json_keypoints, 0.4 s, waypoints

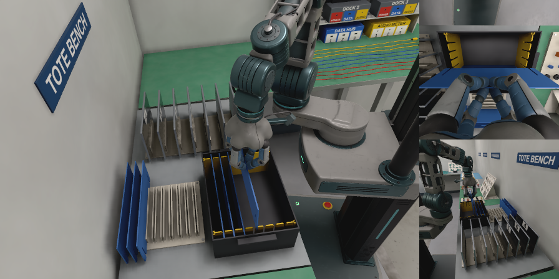R 352 216 217, 4 1 -100, 52 85 3, 5, tips 0 -12 157, 12 0 157, 0 12 157, -12 0 157. Base. Camera 346 710 795, 13 -70 -70, -99 -12 -7
{"arm": {"points": [347.3, 214.8, 336.9, 345.4, 204.9, 216.6, 358.5, 226.1, 217.3], "thumb": [0.0, -11.8, 156.9], "index": [12.1, 0.0, 156.8], "middle": [0.0, 12.0, 157.0], "ring": [-12.1, 0.0, 157.0]}, "base": [0.0, 0.0, 0.000]}

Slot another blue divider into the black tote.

{"arm": {"points": [345.1, 213.4, 278.8, 346.7, 206.2, 158.7, 357.2, 223.2, 159.4], "thumb": [0.0, -2.7, 152.4], "index": [-1.9, 0.0, 148.8], "middle": [0.0, -2.9, 148.2], "ring": [1.9, 0.0, 149.4]}, "base": [-0.1, 0.0, 0.000]}
